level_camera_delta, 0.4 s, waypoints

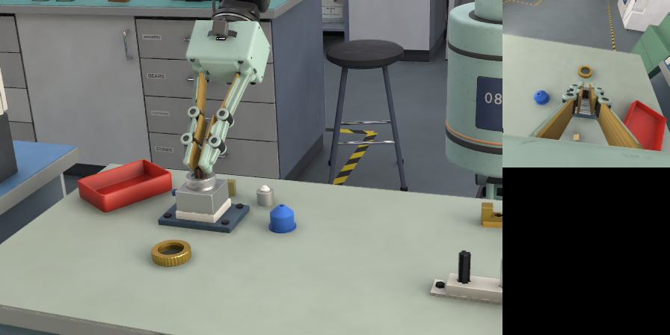R -116 498 1276, -27 68 -68, -93 0 36, 14. Camera 608, -2 38 92, 100 6 0

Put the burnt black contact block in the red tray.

R500495500500500500495
